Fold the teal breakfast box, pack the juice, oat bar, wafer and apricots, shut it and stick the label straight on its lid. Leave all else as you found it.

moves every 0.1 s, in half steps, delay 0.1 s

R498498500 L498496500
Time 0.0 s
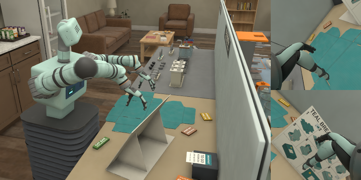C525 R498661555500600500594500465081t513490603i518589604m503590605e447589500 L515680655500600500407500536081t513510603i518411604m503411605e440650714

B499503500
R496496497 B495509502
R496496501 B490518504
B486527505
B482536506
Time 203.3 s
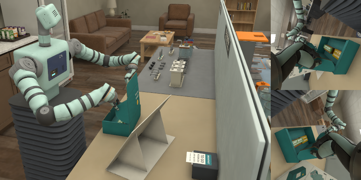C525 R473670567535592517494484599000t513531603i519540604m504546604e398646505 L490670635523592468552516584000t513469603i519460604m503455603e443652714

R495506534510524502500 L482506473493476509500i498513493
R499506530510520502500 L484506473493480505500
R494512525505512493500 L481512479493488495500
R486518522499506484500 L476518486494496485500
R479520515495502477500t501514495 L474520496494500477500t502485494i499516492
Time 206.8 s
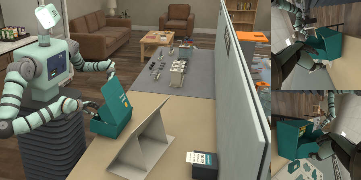C525 R445676564578562505506485599034t513520605i518567605m503566606e352659498 L468677649567560457544513589035t513481605i518439605m503428607e392666728

Ri500505501m500505500 Lm500505499
Li500499501
Rm500502501 Lm500499501
R498496502t500501500i501499500 L500498498t500503500i500497500m500496500
R483494503499500504500t500501500 L518498491505498509500i500497500m500496500
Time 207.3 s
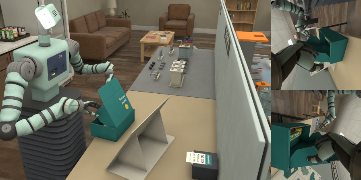C525 R446678569581558506504484599047t513509604i517570606m503569605e352664502 L466678643568557455545516588031t513483604i518439605m504440605e391670725

R466492509499500508500t500498500i500501500m500502500 L539498482513498522500
R466496513498500516500i500502500 L552498476516496529500t500503500i500497500m500497500
R473502516498502524500t500498500m500501500 L559498475517494531500
R481504517498502528500t500496500i500504500m500503500 L561498475517494531500t500504500i500496500m500496500e612470481
R487504516495502530500t500499500i500502500m500501500 L561496475517494531500t500502500i500498500m500498500e606468472
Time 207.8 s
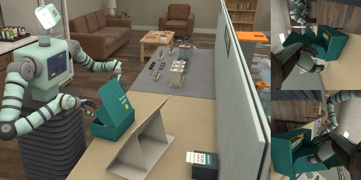C525 R438678572572570504508486599050t513508604i518571605m503571605e352664502 L478679638554577465539514591040t513487604i518434605m503434605e413665724

R489506517495502530500t500495500i500505500m500505500 L559496473517496531500t500504500i500496500m500496500
R491508517496500528500t500498500i500501500m500502500 L559496473517496531500t500502500i500499500m500499500
R491510519498500528500t500494500i500505500m500506500 L559498475517494531500t500505500i500496500m500495500
R490512523498502528500t500498500i500501500m500502500e549504512 L559498473517494531500t500501500i500499500m500499500
R491516529496502526500t500494500i500506500m500506500 L557498472518494529500t500505500i500495500m500495500
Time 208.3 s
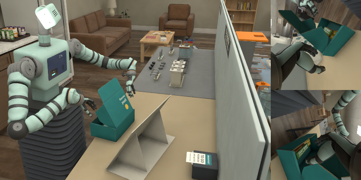C525 R436682577550586501512492599061t513503605i518576606m503576606e364663502 L494680631529594482531509595049t513492604i518430605m503430605e441655714

R493518533496502526500t500498500i500502500m500502500 L557498471518494529500t500501500i500499500m500499500
R494520536498502524500t500494500i500506500m500506500 L552500464516494529500t500506500i500494500m500494500
R494522536498500524500t500498500i500502500m500502500 L543506456514494526500t500501500i500499500m500499500
R494524536498500524500t500494500i500506500m500506500 L526510447511496522500t500506500i500494500m500495500
R496526536499502522500t500498500i500502500m500503500 L508514436508496515500t500501500i500499500m500499500
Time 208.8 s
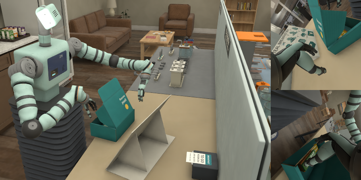C525 R434688587528596498515498599072t512497605i518582606m503582606e377665507 L508682621501600498525502597058t512496604i518425605m503425605e459645693

R501534533498502516500t500495499i500505499m500506500 L493518430504496511500t500506500i500494500m500494500
R504544529498500512500t500498499i500502499m500503499 L483520428503498509500t500501500i499500500m500499500
R508546526t500496499i500504499m500504500 L477522426501498506500t500506500i500495500m500494500
R511544520e493526529 L479522426501498506500t500502500i500498500m500499500
R513528510e495516521 L479522426501498508500t500506500i500494500m500494500
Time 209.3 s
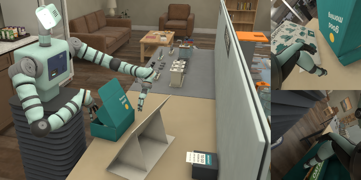C525 R436700594517599496516502599081t512491604i518588605m503588605e384669515 L505689602490600502522500598070t512502604i518420605m503420605e463645673

R516508499 L480522424501496508500t500502500i500498500m500499500
R519498495 L481520430501496506500t500505500i500495500m500494500
R521498495 L481518438501498504500t500506499i500495499m500493500
R514496498 L488510460502500502500m500494500
L494502487
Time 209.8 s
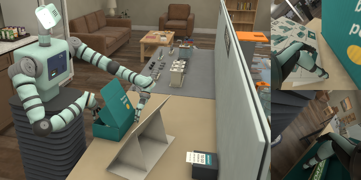C525 R441703594517599496516501599081t514490603i518589604m503589606e385670518 L500695583483598503520500598081t512509604i518412605m503412605e461644653

hold
Rt498499500
hold
R498498500
R502498498
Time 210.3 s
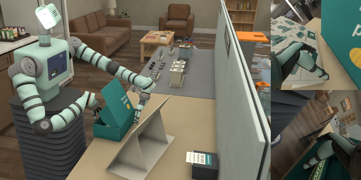C525 R441703594517598496516501599081t513489603i518589604m503589606e386670518 L500695582483598504520500598081t512511603i518413605m503411605e461643651

R510498498
R517496497
R521496495
R521498495
R521498495t499501500
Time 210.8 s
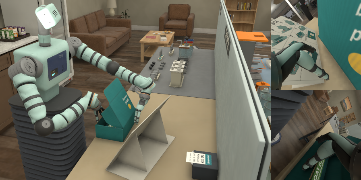C525 R445703593517599496516501599081t513489603i518589604m503589606e388669518 L500695582483598504520500598081t512511603i518413605m503411605e461643651

R512490498
R489472504t498501500
R476448508501502504500t499500500
R486420510502504510500e534470489
R501402508504506515500t501500500
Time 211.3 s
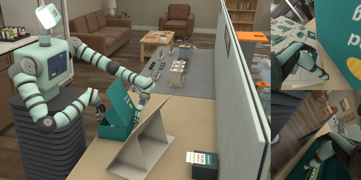C525 R445695594515599497517501599081t512490603i518589604m503589606e391666517 L500695582483598504520500598081t512511603i518413605m503411605e461643651

R509396509505508517500t501500500
R513394508505508517500
R515392506505508519500
R518392503505506523500e555422500
R521394497505502523500e548424503
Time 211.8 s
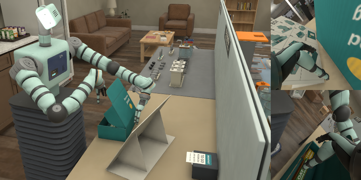C525 R448667595498600501524500597081t513490603i518589604m503589606e406648514 L500695582483598504520500598081t512511603i518413605m503411605e461643651

R523396495506500523500e542422505
R525396496506500525500e539422510
R536406491508498528500
R561434487509494530500
R582466482511492530500
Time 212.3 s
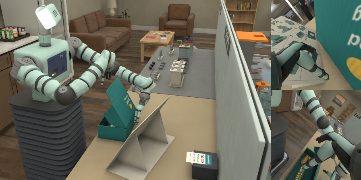C525 R456640593474596507523499597081t513490603i518589604m503589606e418627516 L500695582483598504520500598081t512511603i518413605m503411605e461643651

R590496480510490528500
R578520482509492522500
R540540490504496511500
R509550497
R494550499500500500500
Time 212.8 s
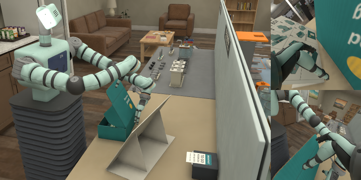C525 R474643589454588512517495598081t513490603i518589604m503589606e427621531 L500695582483598504520500598081t512511603i518413605m503411605e461643651

R492540499
R496520499
R498504502
hold
hold
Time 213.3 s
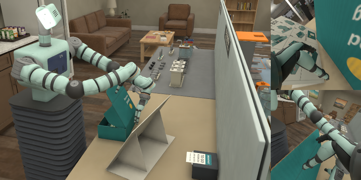C525 R473650589454588512517495598081t513490603i518589604m503589606e426626531 L500695582483598504520500598081t512511603i518413605m503411605e461643651

hold
hold
L496496501
hold
L496496501
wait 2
R474516508497500493500 L489504504
R451538517496502487500 L481514507
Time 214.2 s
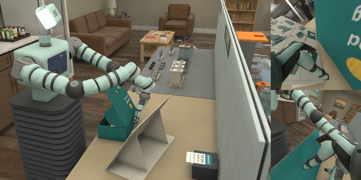C525 R473651590455588512517496598081t513490603i518589604m503589606e426626531 L499695582483598504520500598081t512511603i518413605m503411605e461643652

R436546518495502481500 L476520508
R428548517494500475500 L474520508
R432548518494498473500 L476520508
R441548515496498475500e459558479 L481516507
R451548513497500481500 L487508504
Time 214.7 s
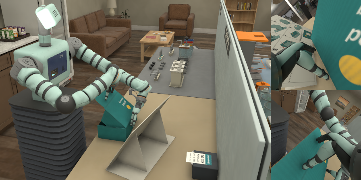C525 R457665594475597506517498599081t513490603i518589604m503589606e416640520 L494702584483599504520500598081t512511603i518413605m503411605e459649657

R460546510497500483500 L493502503
R466548509495498483500
R469550507495498483500
R470552508495500483500
R473552506496500485500i500501500
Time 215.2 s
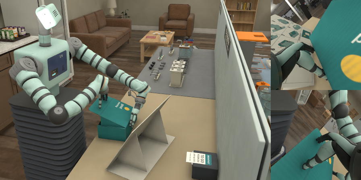C525 R448679597492600502516499599081t513490603i518589604m503589606e406653518 L493703585483598504520500598081t512511603i518413605m503411605e459651658

R475550506496500487500m501500499
R477548506496500487500e464542509 Li500497499
R479546505496498487500e462542510
R479544505496498487500m501500500 Lt501500500i501497499
R477542506496500485500i500501500 Li501498499
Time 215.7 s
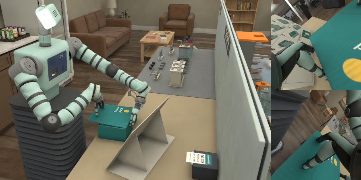C525 R442693598505600499516500599081t513490603i518589604m503590605e396664519 L493703585483598504520500598081t512511603i517411604m503411605e459651658

R472542508496500485500
R475544506494500485500 Li499500500
R481544503494500489500m500500501 Li500499500
R494530501m499500502
R500510500498500498500
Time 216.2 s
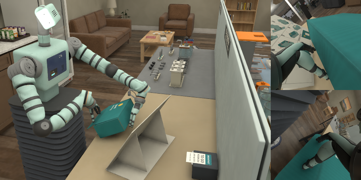C525 R436704599517598496516501599081t513489603i518589604m505591605e385672521 L493702585483599504520500598081t513511603i518411604m503411605e459651658

R500500500m499499501
Rt499500500
Rm498498500
hold
hold
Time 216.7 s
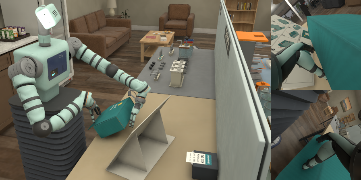C525 R437705600518598496516501599081t513489603i518589604m504591605e384673521 L493703585483599504520500598081t513511603i518411604m503411605e459651658

hold
L498496500
hold
Rm499497500
hold
hold
Rm499497501
hold
Rt500501500
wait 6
Rt499500500
hold
Rt499500499
hold
Rt500501499
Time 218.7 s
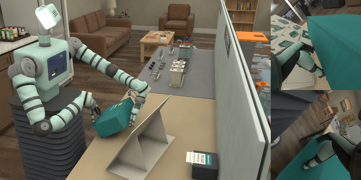C525 R437705600518598496516501599081t513490603i518589604m503590605e384673521 L493702585483598504520500598081t513511603i518411604m503411605e459651658

Rt500502500
Rt500501501m499496500
Rt500500501
hold
Rm500498501
hold
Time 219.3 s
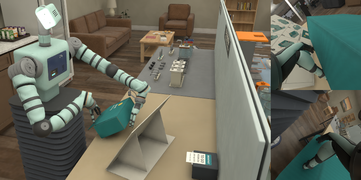C525 R437705600518598496516501599081t513490603i518589604m503588605e384673521 L493702585483598504520500598081t513511603i518411604m503411605e459651658

hold
Rt500499500
Rm499499500
hold
hold
hold
Rm499500500
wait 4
Rm500500501
hold
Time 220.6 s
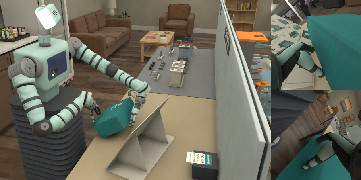C525 R437705599518598496516501599081t513489603i518589604m503589605e384673521 L493702585483598504520500598081t513511603i518411604m503411605e459651658

Rm500501500
hold
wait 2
R498498502
hold
hold
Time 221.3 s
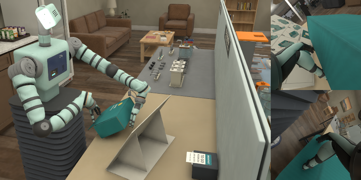C525 R437705599518598496516501599081t513489603i518589604m504589605e384673521 L493702585483598504520500598081t513511603i518411604m503411605e459651658

hold
hold
hold
hold
Rm499501500
hold
hold
Rm500501500
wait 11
Rm499500500
hold
hold
Rm500499500
R502496500500500502500 L502496500
R506490499499500504500 L510496498
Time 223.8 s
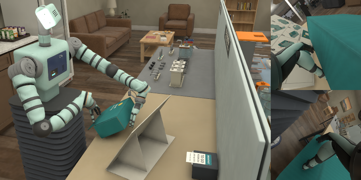C525 R437705599518598496516501599081t513489603i518589604m503590605e384673521 L493702585483598504520500598081t513511603i518411604m503411605e459651658

R510484498501500504500 L519494495
R513480496501502506500 L523494494
R513482496501502506500 L525494494
R515482496501500506500 L525492494
R515484496 L519492497
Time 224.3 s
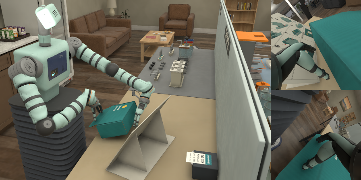C525 R440701599514599497516501599081t513489603i518589604m504590605e388670520 L499702583483598504520500598081t513511603i518411604m503411605e459646650

R514484498499500504500
R514484498501500506500 L500496500
R517486497501500506500
R517488497501500506500e515492504 L495496503500500500500
R517488497499500506500
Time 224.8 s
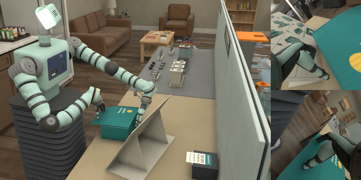C525 R445697597508600499516500599081t513489603i518589604m503590605e394666520 L502702582483598504520500598081t513511603i518411604m503411605e459641644

R515482496501500506500
R510464498502500510500 L489496504
R504446499502500514500 L481498505
R502436500503500517500 L479498507
R504434501505500517500 L481498507
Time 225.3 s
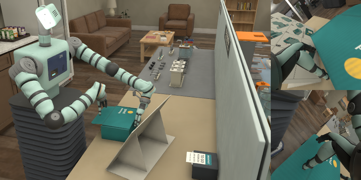C525 R447688596498600501516500599081t513489603i518589604m503589605e400660519 L500702583483598504520500598081t513511603i518411604m503411605e459644648

R506434501505500519500 L479500507
R506434499503500519500e534458501 L479500505
R513436496503500519500 L479500505
R519436495505500519500 L483498505
R525438494505500519500 L489498504
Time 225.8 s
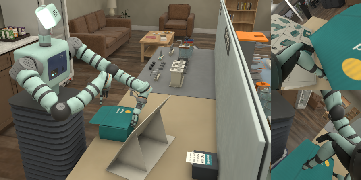C525 R450670596480598505516498599081t513489603i518589604m503589605e410648518 L495702584483598504520500598081t512511603i518411604m503411605e459649655

R530442492505500519500 Lt501499500
R536446491505502517500
R540452492503502517500
R538456492504500515500
R531462493504500513500
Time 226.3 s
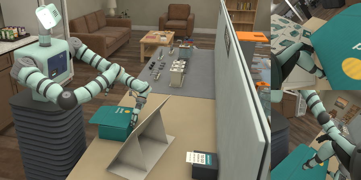C525 R459655594464593510517496598081t513489603i518589604m503589605e418635521 L494703584483598504520500598081t512510603i518411604m503411605e459650656

R517478497
hold
R496498499
hold
Lt502499500
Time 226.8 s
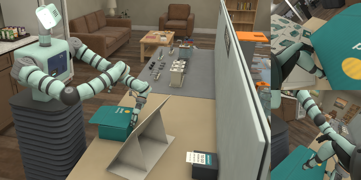C525 R463652593460591511517496598081t513489603i518589604m503589605e421631523 L494703584483598504520500598081t512510603i518411604m503411605e459650656

hold
Lt502498500
Lt501498500
Lt502497500
hold
hold
hold
hold
hold
hold
Lt501499500
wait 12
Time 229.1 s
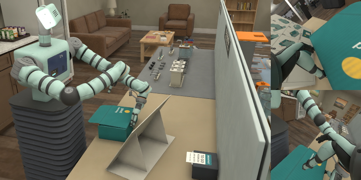C525 R463652593460591511517496598081t513489603i518589604m503589605e421631523 L494703584483598504520500598081t513506603i518411604m503411605e459650656

hold
hold
hold
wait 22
Lt501500500
R492506501499500496500
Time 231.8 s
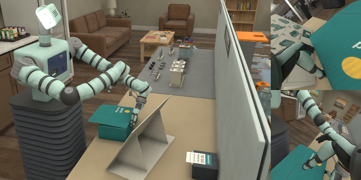C525 R463652593460591511517496598081t513489603i518589604m503589605e421631523 L494703584483598504520500598081t513506603i518411604m503411605e459650656

R475528504496500487500
R458550508495500481500
R448562512494500475500
R446566512494500473500e458566483
R446568512494498473500e453568489 Lt500500501
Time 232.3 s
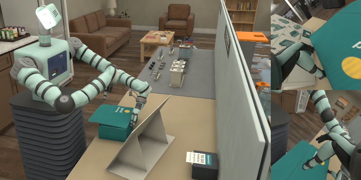C525 R454664595476597507517498598081t513489603i518589604m503589605e415639519 L494703584483598504520500598081t513506603i518411604m503411605e459650656

R445570514492498472500e451564492
R445568514492500472500
R449566512494500475500 Lt501499500
R460558508495500481500
R473548506496500487500
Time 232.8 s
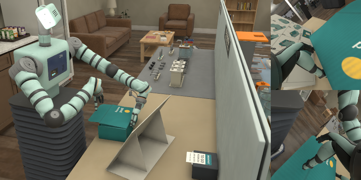C525 R441684598500600500516500599081t513489603i518589604m503589605e401657517 L494703584483598504520500598081t513506603i518411604m503411605e459650656

R485540504499500492500
R494536501499500494500 Lt501500500
R496534501499500496500e480526511
R496530501499500494500
R500528500498500490500m500501500
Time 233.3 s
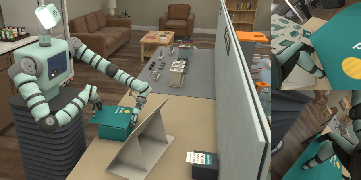C525 R439695599507600499517500599081t513489603i518589604m503589605e393665518 L494703584483598504520500598081t513506603i518411604m503411605e459650656

R504528499496500487500
R507526497494500487500
R510524498494500485500
R519522497495500483500
R521518495494500487500
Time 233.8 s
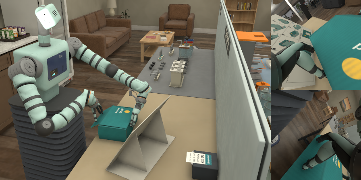C525 R441702598520598496516500599081t513489603i518589604m504590605e387670520 L494702584483598504520500598081t513506603i518411604m503411605e459650656

Lt502500500
R506504499498502498500 Lt503500500
Rt498500500m498499501
Rm497499501
hold
Rt498501500m496499501 Lt504500500
hold
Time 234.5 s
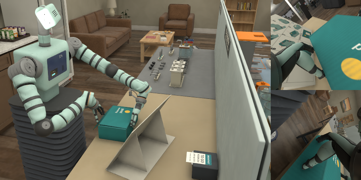C525 R443704597525597495516501599081t514489603i518589604m505590605e386672521 L494702584483598504520500598081t512506603i517411604m503411605e459650656

Rt497501500
Li501500500
R502500498m496499501 Lt505501500
Rt498501499
Rt498501499
Rt498502499
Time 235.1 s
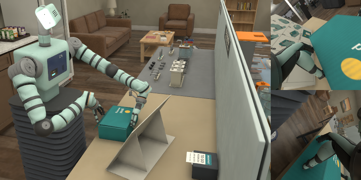C525 R443704597525597495516501599081t513490603i518589604m504590606e386672521 L494703584483598504521500598081t512506603i517411604m503411605e459650656

Rt498504501m497498500
Rt496504501 Lt506500500
Rt498505501
Rt499506501m497497500
Rt499505501
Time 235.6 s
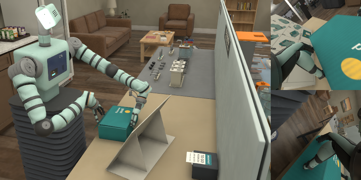C525 R443704597525597494516502599081t512492603i518589604m503591605e386671521 L494702584483598504521500598081t513506603i518411604m503411605e459650656

Lt506501500
Li502501500
hold
Rt499503500m497496501
hold
Lt506500500
Li501501500
Li500503501
Li500504501
Li500506502
Rm498496501 Lt507501500i500506502
